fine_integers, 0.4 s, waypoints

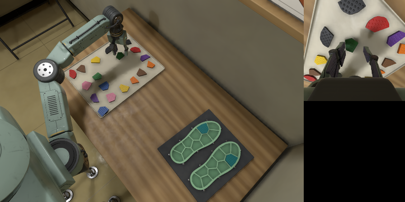R 724 361 52, 0 0 -100, 55 -83 0, 52. Base. Camera 393 -278 962, 27 30 -91, 75 -66 0
72424,36075,5170,30057,9062,-85,5170,0,0,0

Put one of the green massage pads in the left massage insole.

72370,36897,4728,30010,9246,26,5170,-20,7,0
